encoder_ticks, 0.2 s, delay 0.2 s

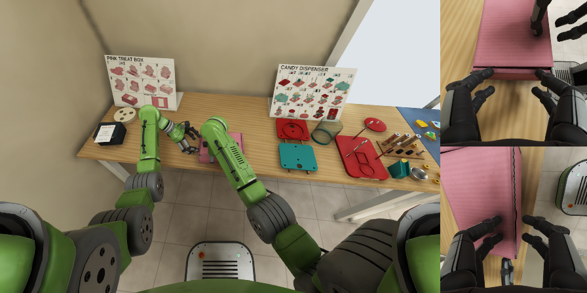R joints -29 -10 73 42 30 -114 -113, 525 17 943, 23 -1 -97, -97 2 -23, 33, tips 18 -27 146, 18 23 145, -18 23 145, -18 -28 146. L joints 10 27 15 58 87 -130 46, 597 129 927, 0 -62 -78, -100 0 -1, 69, tips 18 44 146, 18 -42 146, -18 -43 146, -18 43 147. Torso joints 770. Base. Head 0 55. Camera 104 1 1606, 57 0 -82, 0 -100 0
1714,1935,2876,2523,2392,756,761,33,18,-27,146,18,23,145,-18,23,145,-18,-28,146,2157,2359,2215,2708,3032,563,2569,69,18,44,146,18,-42,146,-18,-43,146,-18,43,147,770,0,0,2048,2049,2673

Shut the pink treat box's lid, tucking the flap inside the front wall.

1715,1937,2860,2515,2394,768,757,50,18,-33,147,18,33,147,-18,33,147,-18,-35,147,2152,2363,2209,2704,3019,571,2566,80,18,45,146,18,-50,147,-18,-43,146,-18,43,147,770,0,0,2048,2048,2673
